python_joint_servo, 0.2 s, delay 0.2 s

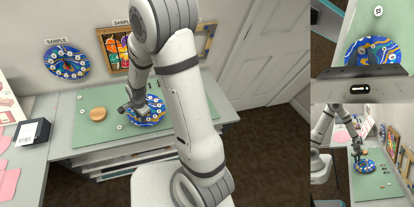R joints -25 29 130 0 21 78, 420 169 70, 0 0 -100, 80 61 0, 29. Torso joints 525. Base. Head -7 53. Camera -2 142 748, 59 -7 -80, -12 -99 0
arm.servo_j([-0.439, 0.512, 2.263, -0.005, 0.366, 1.364])
arm.gripper.move(0.029)
torso.move(0.525)
base.move(0.000, 0.000, 0.000)
head.move(-0.118, 0.930)

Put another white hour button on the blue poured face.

arm.servo_j([-0.566, 0.552, 2.069, -0.004, 0.519, 1.466])
arm.gripper.move(0.034)
head.move(-0.117, 0.929)
